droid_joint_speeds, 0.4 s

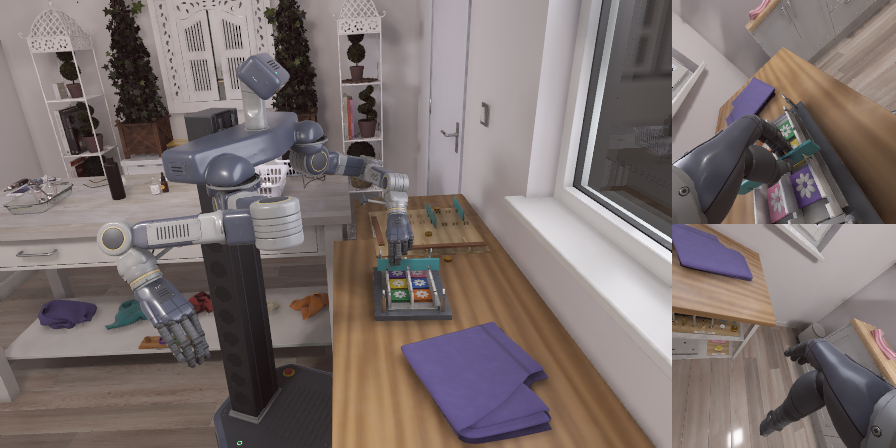R joints 45 101 89 111 -75 -115 -135, 140 -526 202, 0 0 -100, 96 -27 0, 96, tips 15 -12 123, 21 106 124, 4 106 125, -13 107 122, -28 104 102. L joints 62 69 -93 115 82 -59 -21, 392 104 99, 2 -2 -100, -34 94 -3, 1, tips 14 -39 124, 23 -55 126, 6 -55 125, -10 -43 55, -22 -42 50. Torso joints 532. Base. Camera 716 -1077 755, -36 84 -40, 93 37 -5

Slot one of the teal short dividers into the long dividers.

[0.00, 0.00, 0.00, 0.00, 0.00, 0.00, 0.00, 0.00, 0.000, 0.000, 0.000, 0.000, 0.000, 0.000, 0.000, 0.000, 0.000, 0.000, 0.000, 0.000, 0.000, 0.000, 0.000, 0.01, -0.05, -0.06, -0.02, -0.05, 0.03, -0.03, 1.00, 0.000, 0.000, 0.000, 0.000, 0.000, 0.000, 0.000, 0.000, 0.000, 0.000, 0.000, 0.000, 0.000, 0.000, 0.000, 0.000, 0.000, 0.000, 0.000]
